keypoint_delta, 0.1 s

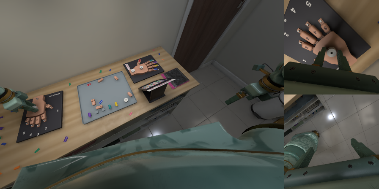R 477 416 206, 0 100 0, 98 0 21, 110. L -611 500 198, 0 100 0, -73 0 68, 34. Base. Camera 548, 0 87 49, 100 0 0

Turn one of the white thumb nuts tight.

R500500500 L501500501485500473511501524 B500500500
